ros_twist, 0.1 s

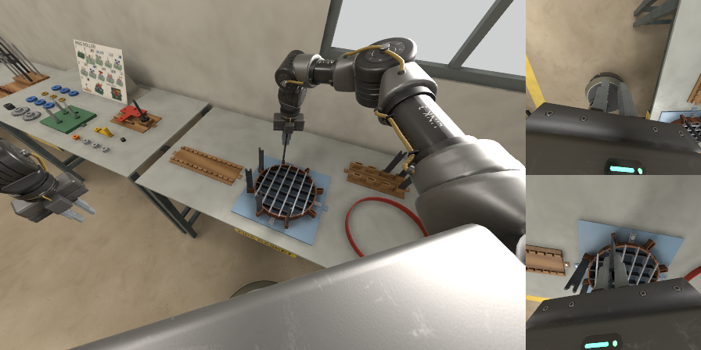R 646 -257 171, 0 1 -100, -28 -96 0, 6. L 462 400 223, 0 0 -100, 59 -81 0, 18. Base. Head -15 53. Camera 122 -19 693, 58 -16 -80, -26 -97 0

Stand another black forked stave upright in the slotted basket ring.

right_twist: {linear: {x: -0.007, y: -0.026, z: 0.000}, angular: {x: 0.00, y: 0.00, z: 0.00}}
right_gripper: {position: 0.000}
left_twist: {linear: {x: 0.000, y: 0.000, z: 0.000}, angular: {x: 0.00, y: 0.00, z: 0.00}}
left_gripper: {position: 0.018}
cmd_vel: {linear: {x: 0.000, y: 0.000}, angular: {z: 0.00}}
head: {pan: 0.00, tilt: 0.00}
